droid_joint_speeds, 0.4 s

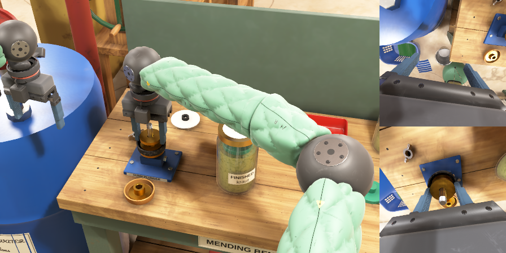R joints 108 5 -102 75 -70 85 -120, 823 199 918, 0 0 -100, 12 -99 0, 56. L joints 122 65 -106 105 106 -99 39, 714 436 999, 0 0 -100, 0 -100 0, 110. Torso joints 449. Camera 34 -240 1687, 71 30 -64, 36 -93 -3

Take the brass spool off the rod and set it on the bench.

[0.08, -0.01, 0.06, -0.06, 0.06, 0.11, -0.03, 0.59, 0.00, 0.00, 0.00, 0.00, 0.00, 0.00, 0.00, 0.00, 0.001]
